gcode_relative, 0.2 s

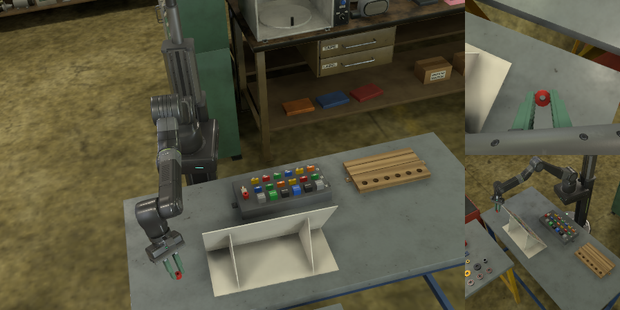R 828 51 121, 29 24 -92, 65 -76 1, 20. Base. Camera 1804 364 1406, -76 -7 -64, -2 100 -9

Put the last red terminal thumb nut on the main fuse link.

G91 G1 X-47.4 Y5.4 Z0.7 A-0.2 B0.1 C3.8 S0.0
